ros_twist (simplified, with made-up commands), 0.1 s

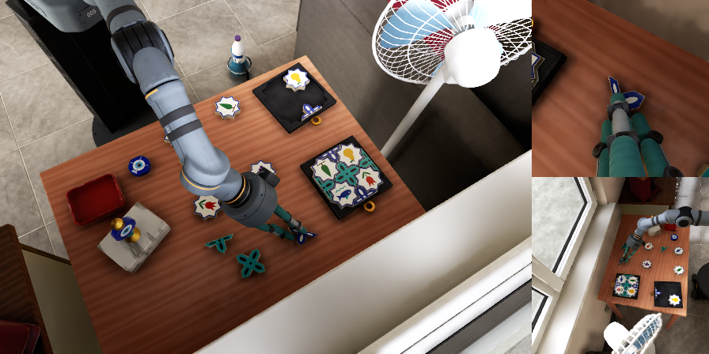R 868 -72 26, 56 28 -78, 74 -60 32, 24. Base. Camera 944 -285 836, -24 31 -92, 75 66 2

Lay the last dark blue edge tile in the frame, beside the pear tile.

twist: {linear: {x: 0.000, y: 0.000, z: 0.000}, angular: {x: 0.00, y: 0.00, z: 0.00}}
gripper: {position: 0.000}
cmd_vel: {linear: {x: 0.000, y: 0.000}, angular: {z: 0.00}}
